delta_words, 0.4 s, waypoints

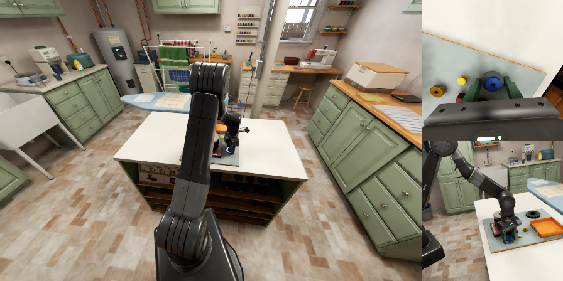R 122 644 627, 0 100 0, 26 0 -96, 52. Camera 669, 0 67 74, 100 0 0

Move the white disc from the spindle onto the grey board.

R up 3 tipaway 0 open 14
